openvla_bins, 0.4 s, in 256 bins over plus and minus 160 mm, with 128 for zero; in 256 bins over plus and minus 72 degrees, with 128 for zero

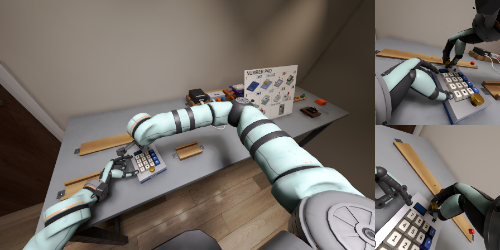R -195 83 517, -8 72 69, -55 -61 57, 12, tips 13 28 104, 20 52 105, 5 53 105. L -208 150 471, 68 4 73, 55 62 -55, 39, tips 17 -4 105, 15 -75 106, 6 -37 61. Base. Camera 489, 8 -70 -71

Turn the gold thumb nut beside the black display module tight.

127 128 127 125 165 166 0 128 128 128 128 128 128 128 128 128 127 128 128 128 128 128 124 128 128 128 128 128 128 128 128 128 128 128 128
